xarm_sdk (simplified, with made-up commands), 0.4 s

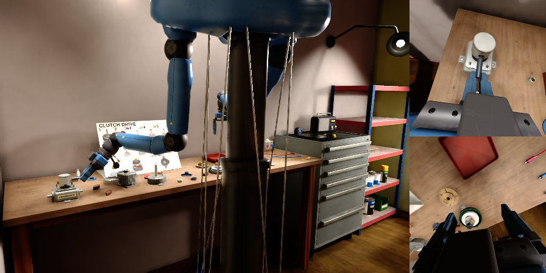R 636 -142 215, 0 0 -100, 0 -100 0, 94. L 235 621 81, -25 66 -71, 94 35 0, 10. Base. Camera -1098 384 464, 96 -23 -15, -23 -97 1
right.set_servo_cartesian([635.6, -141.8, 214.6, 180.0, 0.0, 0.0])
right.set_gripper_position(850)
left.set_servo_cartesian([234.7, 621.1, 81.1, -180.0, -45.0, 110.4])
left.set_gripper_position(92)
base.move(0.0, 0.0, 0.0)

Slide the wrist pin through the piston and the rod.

right.set_servo_cartesian([635.5, -141.8, 214.6, 180.0, 0.0, 0.0])
left.set_servo_cartesian([233.8, 622.6, 81.6, -180.1, -45.1, 110.6])
left.set_gripper_position(1)
